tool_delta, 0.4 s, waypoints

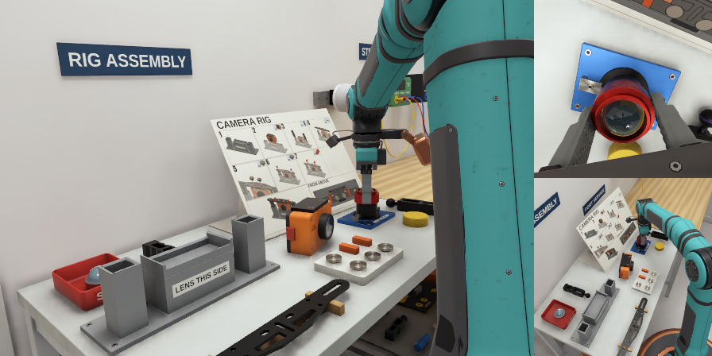R 231 260 957, 0 100 0, 24 0 97, 58. Camera 323, -1 21 98, 100 5 0

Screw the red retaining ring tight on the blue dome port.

R499500501500501617490
